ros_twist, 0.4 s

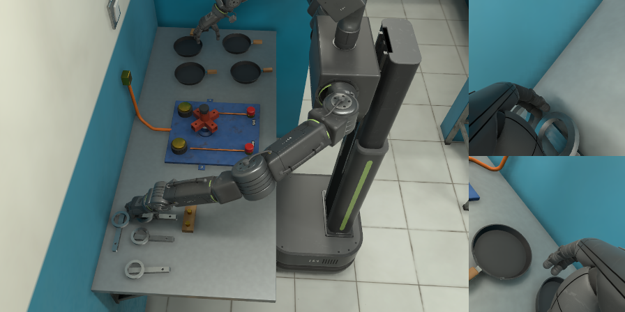R 502 -394 117, 0 0 -100, 97 26 0, 68, tips 13 -1 105, 20 80 105, 5 80 105, -8 34 55, -18 33 50. L 648 358 12, 0 0 -100, -96 26 0, 72, tips 13 4 104, 20 -81 105, 5 -82 105, -8 -33 55, -18 -33 50. Base. Camera 321 1041 1279, 3 -59 -81, -100 -5 0

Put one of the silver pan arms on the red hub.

right_twist: {linear: {x: 0.000, y: 0.000, z: 0.000}, angular: {x: 0.00, y: 0.00, z: 0.00}}
right_gripper: {position: 0.068}
right_thumb: {thumb_x: 0.000, thumb_y: 0.000, thumb_z: 0.000}
right_index: {index_x: 0.000, index_y: 0.000, index_z: 0.000}
right_middle: {middle_x: 0.000, middle_y: 0.000, middle_z: 0.000}
right_ring: {ring_x: 0.000, ring_y: 0.000, ring_z: 0.000}
right_little: {little_x: 0.000, little_y: 0.000, little_z: 0.000}
left_twist: {linear: {x: 0.000, y: 0.000, z: -0.001}, angular: {x: 0.00, y: 0.00, z: 0.00}}
left_gripper: {position: 0.058}
left_thumb: {thumb_x: -0.001, thumb_y: -0.025, thumb_z: 0.000}
left_index: {index_x: 0.000, index_y: 0.025, index_z: 0.000}
left_middle: {middle_x: 0.000, middle_y: 0.022, middle_z: 0.000}
left_ring: {ring_x: 0.000, ring_y: 0.000, ring_z: 0.000}
left_little: {little_x: 0.000, little_y: 0.000, little_z: 0.000}
cmd_vel: {linear: {x: 0.000, y: 0.000}, angular: {z: 0.000}}
